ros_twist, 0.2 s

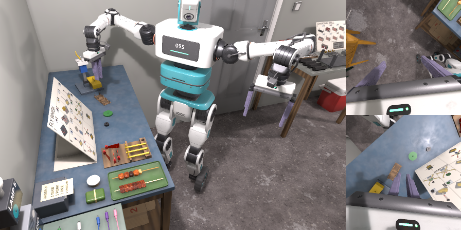R 274 -450 214, 0 0 -100, 100 5 0, 20. L 351 472 325, 0 0 -100, 0 -100 0, 128. Base. Camera 1170 453 871, -72 -33 -60, -45 89 5

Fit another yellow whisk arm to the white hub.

right_twist: {linear: {x: 0.099, y: 0.203, z: -0.057}, angular: {x: 0.03, y: 0.02, z: 0.39}}
right_gripper: {position: 0.020}
left_twist: {linear: {x: 0.000, y: 0.000, z: 0.000}, angular: {x: 0.00, y: 0.00, z: 0.00}}
left_gripper: {position: 0.128}
cmd_vel: {linear: {x: 0.000, y: 0.000}, angular: {z: 0.00}}
